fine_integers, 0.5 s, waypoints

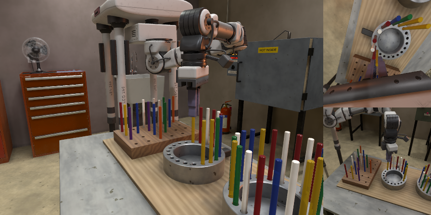R 730 -147 141, 0 0 -100, 58 -81 0, 7. Base. Camera 1190 -480 289, -86 45 -23, 46 89 -2
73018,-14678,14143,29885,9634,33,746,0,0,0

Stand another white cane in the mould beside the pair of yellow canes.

73024,-14676,14278,29894,9626,19,2246,-5,5,0
